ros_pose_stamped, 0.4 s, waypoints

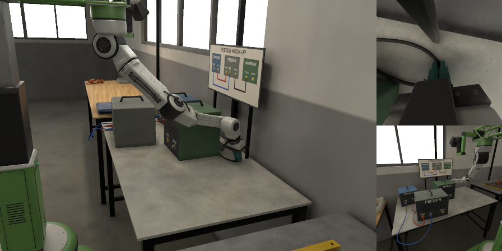R 974 -43 17, 36 14 -92, 38 -93 0, 8. Base. Camera 185 -1332 655, 34 89 -29, 94 -35 3
pose: {position: {x: 0.9743, y: -0.0430, z: 0.0165}, orientation: {x: -0.962, y: -0.188, z: -0.196, w: 0.037}}
gripper: {position: 0.0081}
base: {forward: 0.0000, left: 0.0000, turn_left: 0.000}

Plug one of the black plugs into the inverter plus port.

pose: {position: {x: 0.9526, y: -0.1859, z: 0.0298}, orientation: {x: -0.971, y: -0.126, z: -0.202, w: 0.027}}
gripper: {position: 0.0000}
